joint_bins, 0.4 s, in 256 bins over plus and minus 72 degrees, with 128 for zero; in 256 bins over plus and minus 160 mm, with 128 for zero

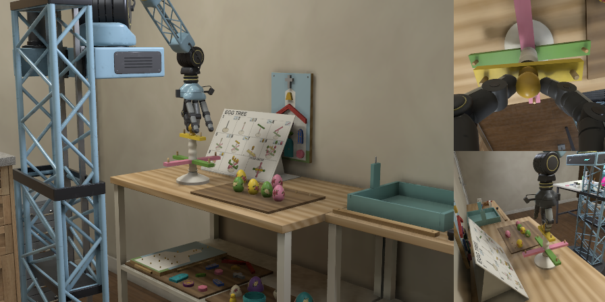R joints -58 63 -28 86 40 40 110, 641 474 227, 1 0 -100, -16 -99 0, 23, tips 0 -26 175, 30 113 167, 0 21 177, -30 110 169. Torso joints 863. Camera -668 -1558 527, 58 80 -16, 81 -59 -1

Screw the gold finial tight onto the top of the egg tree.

125 130 123 128 134 130 149 13 128 129 128 128 126 130 128 128 128 128 126 129 128
